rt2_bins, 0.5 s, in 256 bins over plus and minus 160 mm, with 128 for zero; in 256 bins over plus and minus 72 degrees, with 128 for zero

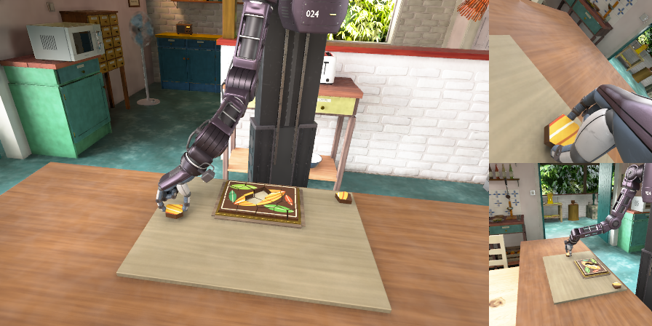R 387 -441 37, 0 0 -100, -10 -99 0, 24, tips 13 14 104, 12 64 105, 5 37 55, -8 33 50, -18 34 44. Base. Camera 1005 -397 497, -86 18 -48, 19 98 4

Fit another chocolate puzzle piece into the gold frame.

0 128 129 150 128 128 147 224 128 128 128 128 128 128 128 129 127 128 129 127 128 128 128 128 128 128
